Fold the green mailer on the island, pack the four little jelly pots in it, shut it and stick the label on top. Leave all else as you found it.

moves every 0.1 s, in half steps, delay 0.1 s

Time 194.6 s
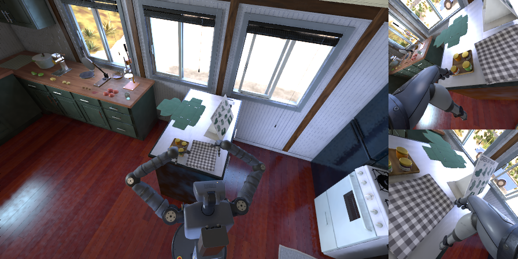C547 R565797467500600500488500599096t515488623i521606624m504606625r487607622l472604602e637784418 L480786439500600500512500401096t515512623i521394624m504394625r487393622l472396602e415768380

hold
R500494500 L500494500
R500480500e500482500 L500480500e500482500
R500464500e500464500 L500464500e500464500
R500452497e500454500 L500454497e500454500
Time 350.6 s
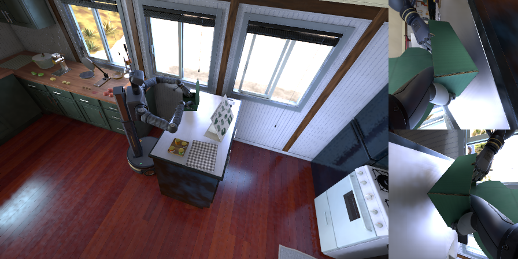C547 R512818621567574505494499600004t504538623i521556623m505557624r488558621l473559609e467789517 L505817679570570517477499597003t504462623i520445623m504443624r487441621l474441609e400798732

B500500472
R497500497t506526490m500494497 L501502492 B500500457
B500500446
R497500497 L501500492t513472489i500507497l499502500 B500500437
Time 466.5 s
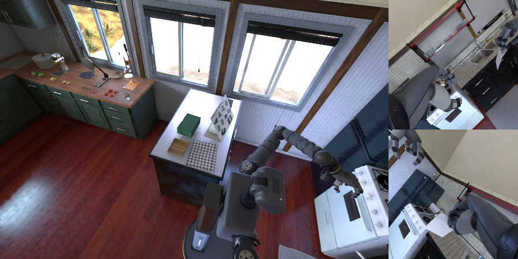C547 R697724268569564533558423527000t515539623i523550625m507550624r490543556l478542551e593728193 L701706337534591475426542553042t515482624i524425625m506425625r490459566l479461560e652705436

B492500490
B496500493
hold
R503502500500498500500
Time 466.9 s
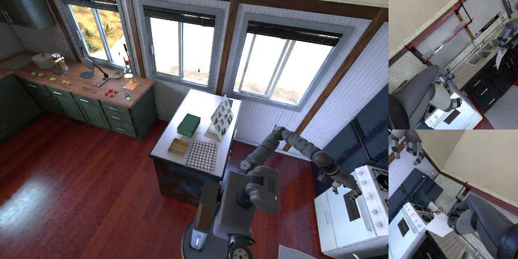C547 R693724266570564531559423526000t515539623i523550625m507550624r490543556l478542551e586728194 L698706336534591474428542554042t515482624i524425625m506425625r490459566l479461560e651705435

hold
hold
hold
hold
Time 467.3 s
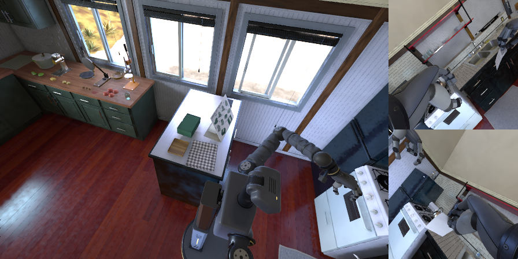C547 R693724266570564531559423526000t515539623i523550625m507550624r490543556l478542551e585728194 L699706335534591474428542555042t515482624i524425625m506425625r490459566l479461560e651705434

hold
hold
hold
B497500500
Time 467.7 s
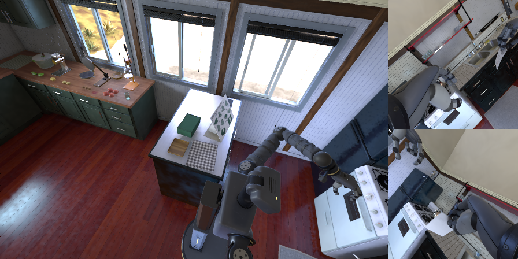C547 R693724265570564531559423526000t515539623i523550625m507550624r490543556l478542551e585728194 L699706335534591474428542555042t515482624i524425625m506425625r490459566l479461560e652705434

B492500500
B487500500
B481500501
B475500502
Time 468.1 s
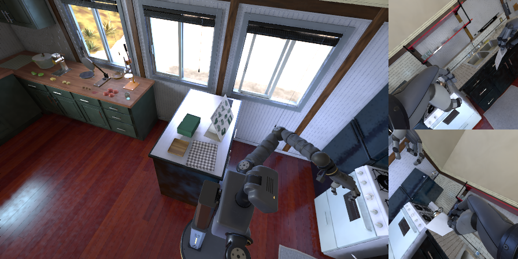C547 R689724266570564531559424526000t515539623i523550625m507550624r490543556l478542551e581728194 L695707335533591474428542555042t515482624i524425625m506425625r490459566l479461560e649705435

B469500502
B464500502
B459500501
B454500501
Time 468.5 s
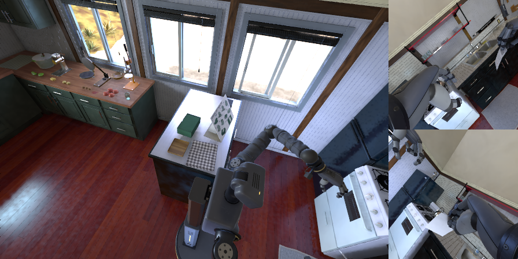C547 R675724270570564531559424526000t515539623i523550625m507550624r490543556l478542551e568728198 L682706339533591474428542555042t515482624i524425625m506425625r490459566l479461560e637705438

Ri499494498 B450500500
B446499499
B442499499
B438500498
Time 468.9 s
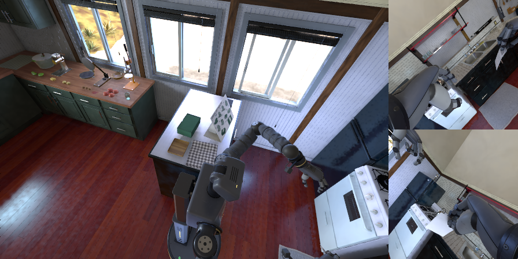C547 R654724276570564531559423526000t516539623i524550625m507550624r490543556l478542551e547728205 L660706346533591474428542555042t515482624i524425625m506425625r490459566l479461560e617705445

B435500496
B432500497
B430500498
B429500497
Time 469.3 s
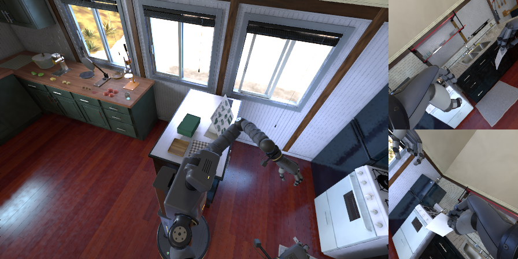C547 R625724284570564530559423525000t516539623i524550625m507550624r490543556l478542551e519728213 L632706354533591474429542556042t515482624i524425625m506425625r490459566l479461560e591705453

B428500497
B427500496
B427500496
B427500497
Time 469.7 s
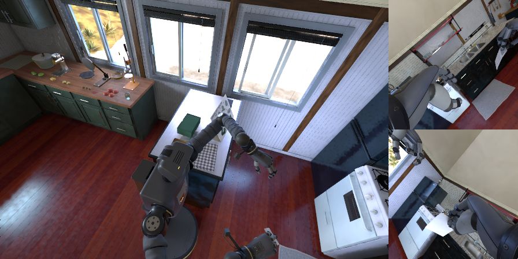C547 R595724293571564529559423525000t516539623i524550625m507550624r490543556l478542551e488728223 L602706363533591473429542557042t515482624i524425625m506425625r490459566l479461560e562705462

B427500497
B428500497
B430500496
B433500497
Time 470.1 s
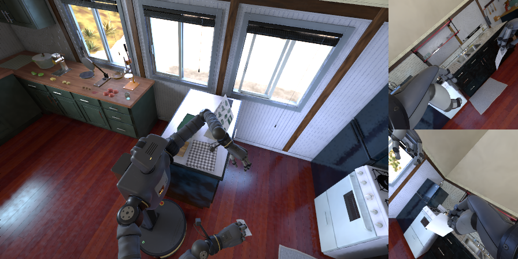C547 R564724303571564529559423524000t516539623i524550625m507550624r490543556l478542551e457728234 L572706372533591473430542557042t515482624i524425625m506425625r490459566l479461560e532705472

B435500497
B438500497
B441500497
B445500497
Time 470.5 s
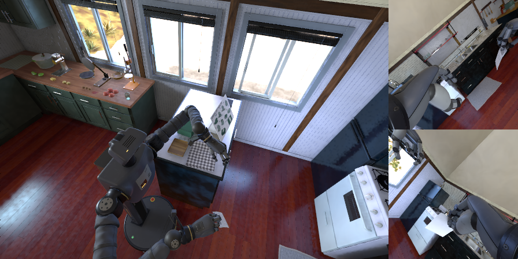C547 R537724311571564528560423524000t516539623i524550625m507550624r490543556l478542551e429728243 L545706380533591473430542558042t515482624i524425625m506425625r490459566l479461560e506705480

B449500498
B454500498
B458500498
B463500498
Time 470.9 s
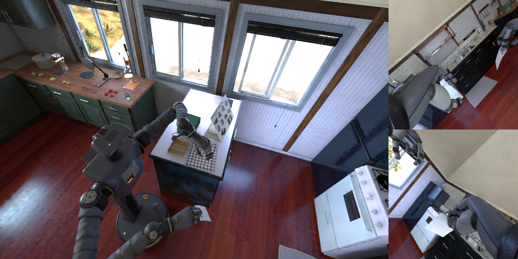C547 R515724318572564528560423523000t516539623i524550625m507550624r490543556l478542551e406728251 L524706387533590473431543558042t515482624i524425625m506425625r490459566l479461560e485705488

B469500499
B474500499
B479500499
B485500499
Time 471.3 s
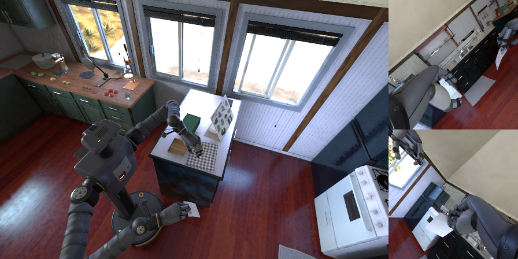C547 R503724322572564527560423523000t516539623i524550625m507550624r490543556l478542551e392728256 L512706391532591472431543559042t515482624i524425625m506425625r490459566l479461560e472705492

B492500500
hold
hold
hold
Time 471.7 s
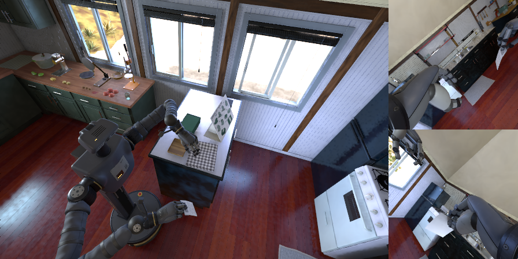C547 R500724323572564527560423523000t516539623i524550625m507550624r490543556l478542551e388728257 L509706392532591472431543559042t515482624i524425625m506425625r490459566l479461560e468705494

hold
hold
hold
hold
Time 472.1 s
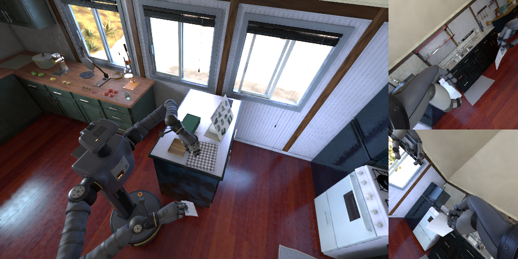C547 R500724323572564527560423523000t516539623i524550625m507550624r490543556l478542551e388728257 L510706392532591472431542559042t515482624i524425625m506425625r490459566l479461560e468705494

hold
hold
Ri497493497 B499500499
B496500495
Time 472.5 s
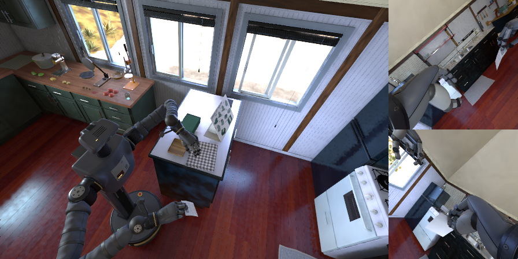C547 R501724323571564527560423523000t516539623i524550625m507550624r490543556l478542551e388728257 L510706392532591473431542559042t515482624i524425625m506425625r490459566l479461560e468705494

B493500490
B489500485
B485500480
R496498498 B482500475
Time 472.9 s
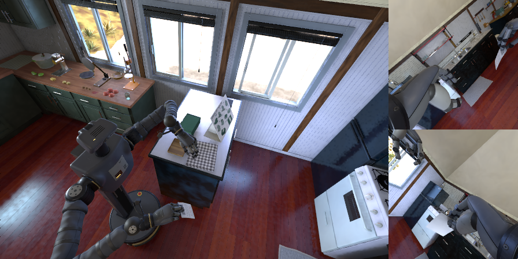C547 R495724320572564525561424521000t515539623i523550625m506550624r490543556l478542551e382728258 L507706389531591471433542561042t515482624i524425625m506425625r490459566l479461560e468705492

B479501470
L497498500 B475501465
B471501462
Rt502511497m499494497 B468501458
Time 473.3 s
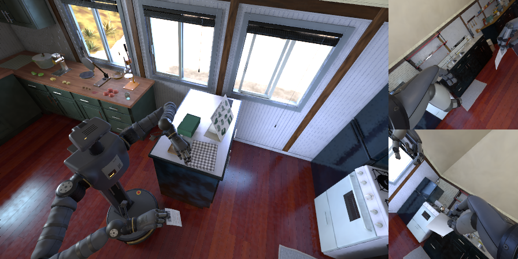C547 R478724312574564518563424515000t515539623i523550625m506550624r490543556l478542551e361728261 L496706379528591469439542567042t515482624i524425625m506425625r490459566l479461560e468705486

L496498501 B465502453
R496498501 B462502448
B459502446
B457502443
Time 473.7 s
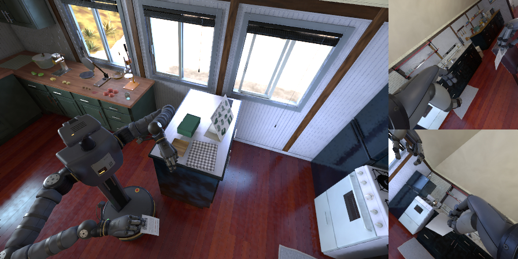C547 R449724304576564507564423506000t516539624i523550625m506550624r490543556l478542551e328728270 L477706368523591465450542575042t515482624i524425625m506425625r490459566l479461560e466705478

B454503438
B452503434
B449503432
B447504430
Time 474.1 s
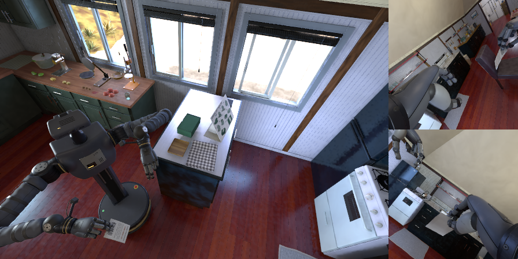C547 R411724300576564492564423493000t516539624i523550625m506550624r490543556l478542551e287728290 L451706357516591461465542584042t515482624i524425625m506425625r490459566l479461560e462705468

B445504426
B444504424
L500500503 B442505423
L501500502 B441505420
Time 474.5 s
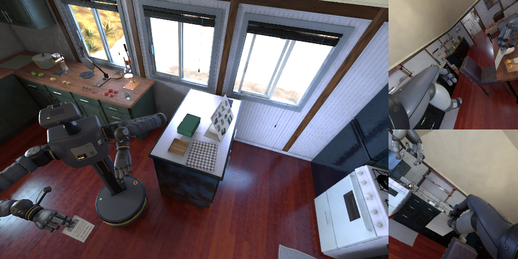C547 R366724304572564475561423479000t516539624i523550625m506550624r490543556l478542551e244728323 L418706351507591458485542589042t515482624i524425625m506425625r490459566l479461560e454705457

B440505420
R500498503 B439505419
B437505417
B437506416
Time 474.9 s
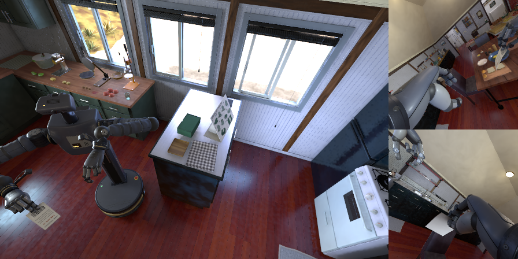C547 R319724321564564457553423464000t516539624i523550625m506550624r490543556l478542551e206728369 L382706353496591458508542590042t515482624i524425625m506425625r490459566l479461560e443705446

B437506415
B437506416
B437506418
R504500502 L504500502 B437506417
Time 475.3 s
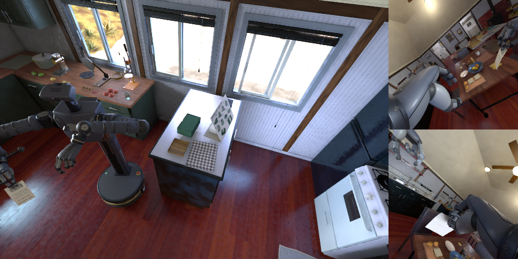C547 R276724351550564442542423451000t516539624i523550625m506550624r490543556l478542551e180727427 L345706365485591460532542585042t515482624i524425625m506425625r490459566l479461560e429705439

B438506418
Rt501511496 B439506419
B440505422
B441505424
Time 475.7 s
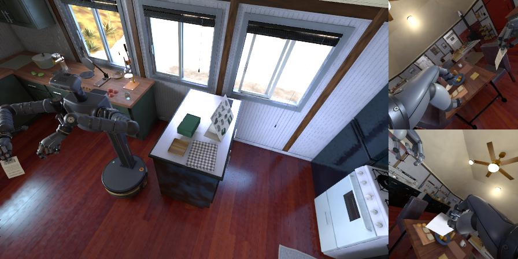C547 R243724391533564431528423442000t515539624i523550625m506550624r490543556l478542551e170728490 L313706387475591466553542574042t515482624i524425625m506425625r490459566l479461560e413705435

B442505425
B443505427
B445504431
B448504433
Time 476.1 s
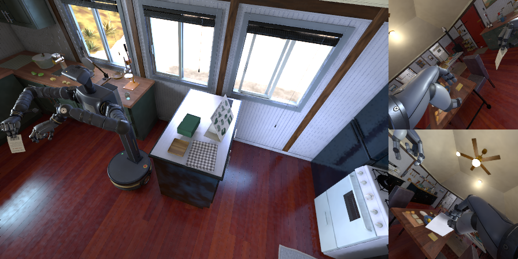C547 R223724434516564425513423437000t515539624i523550625m506550624r490543556l478542551e176728548 L290706413468591473569542559042t515482624i524425625m506425625r490459566l479461560e399705436

R503500497 B450504436
B452503439
R502500496 B454503444
L505500496 B457503446
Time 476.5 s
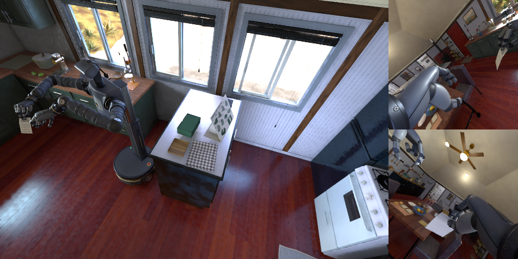C547 R215724474500564423500423436000t515539624i523550625m506550624r490543556l478542551e192728597 L275706440463591480580542543042t515482624i524425625m506425625r490459566l479461560e386705440

L503500497 B459502450
B462502455
R502500496 B465502458
B468501461
